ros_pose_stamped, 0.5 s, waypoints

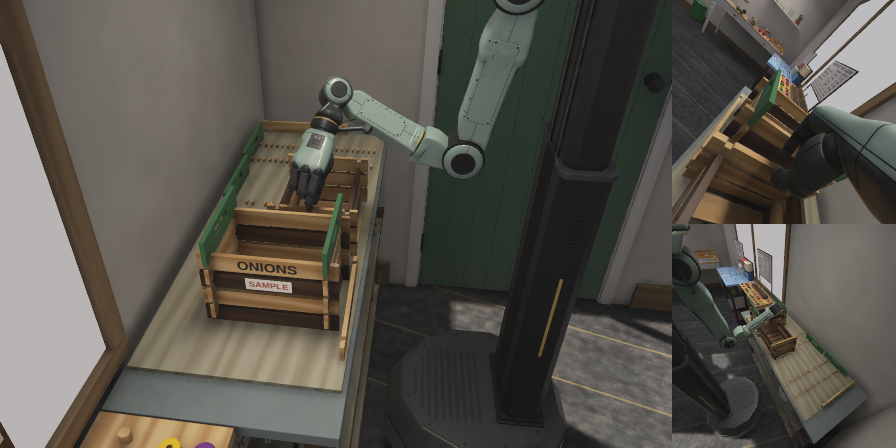R 495 138 189, 15 17 -97, 19 96 20, 6, tips 19 38 149, 21 74 150, 8 52 90, -13 48 79. Base. Camera 294 1272 948, 10 -81 -58, -99 -12 -1
pose: {position: {x: 0.4954, y: 0.1377, z: 0.1890}, orientation: {x: 0.102, y: 0.988, z: 0.093, w: 0.065}}
gripper: {position: 0.0060}
thumb: {thumb_x: 0.0195, thumb_y: 0.0383, thumb_z: 0.1486}
index: {index_x: 0.0212, index_y: 0.0743, index_z: 0.1499}
middle: {middle_x: 0.0077, middle_y: 0.0524, middle_z: 0.0895}
ring: {ring_x: -0.0131, ring_y: 0.0478, ring_z: 0.0792}
base: {forward: 0.0000, left: 0.0000, turn_left: 0.000}

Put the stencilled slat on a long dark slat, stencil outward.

pose: {position: {x: 0.4945, y: 0.1282, z: 0.2220}, orientation: {x: 0.232, y: 0.964, z: 0.087, w: 0.099}}
gripper: {position: 0.0064}
thumb: {thumb_x: 0.0194, thumb_y: 0.0386, thumb_z: 0.1487}
index: {index_x: 0.0204, index_y: 0.0745, index_z: 0.1499}
middle: {middle_x: 0.0074, middle_y: 0.0527, middle_z: 0.0896}
ring: {ring_x: -0.0130, ring_y: 0.0478, ring_z: 0.0793}
